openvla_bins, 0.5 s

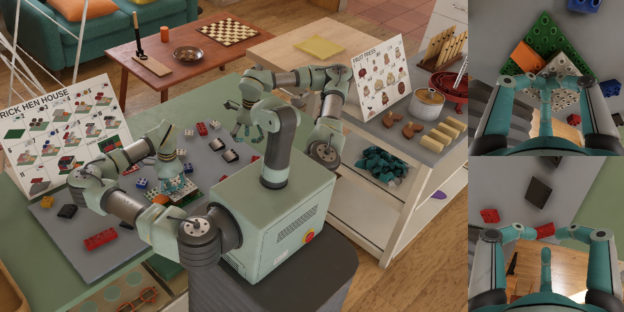R 47 -59 1628, -6 76 65, 86 -29 42, 32, tips 0 -24 133, 21 12 133, -21 12 132. L -212 114 1506, -3 75 66, -45 -60 66, 0, tips 0 6 130, 5 -3 131, -6 -4 131. Base. Camera 1965, 6 -76 -65

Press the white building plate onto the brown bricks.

128 128 129 128 128 128 59 128 128 128 128 128 128 128 128 128 129 118 120 128 129 128 35 128 128 128 128 128 128 128 128 128 128 128 128
